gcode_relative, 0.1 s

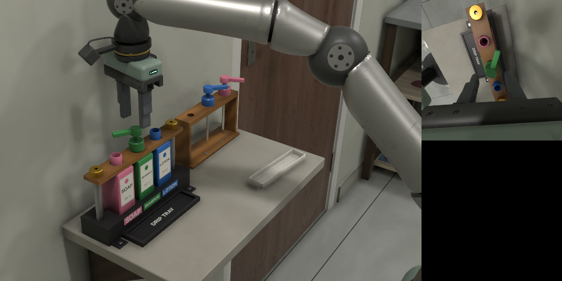R 632 174 211, 0 0 -100, 98 -17 0, 46. Camera -46 937 742, 48 -72 -50, -83 -56 2

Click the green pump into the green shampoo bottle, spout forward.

G91 G1 X-1.0 Y0.1 Z-9.0
